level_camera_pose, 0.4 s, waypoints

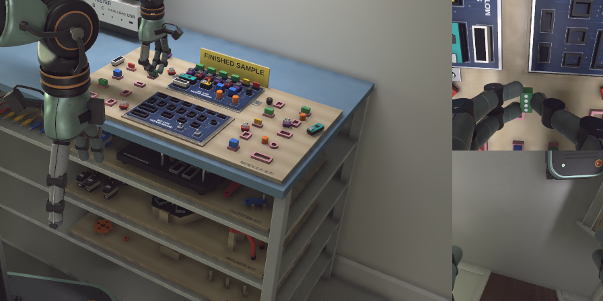R -175 515 677, 0 100 0, 13 0 99, 126, tips 0 -75 146, 12 74 147, -12 74 147. L -142 720 1448, 1 100 2, -49 3 -87, 6, tips 0 11 145, 12 -12 146, -12 -12 146. Base. Camera 1584, 4 55 83, 100 -6 0
R456629419500600500513500599126t500500500i500500500m500500500 L464680612501600502451503413006t500500500i500500500m500500500 B500500500

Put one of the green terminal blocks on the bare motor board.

R457629419 L479682598503600506451507413000t500480489i500517493m500515493
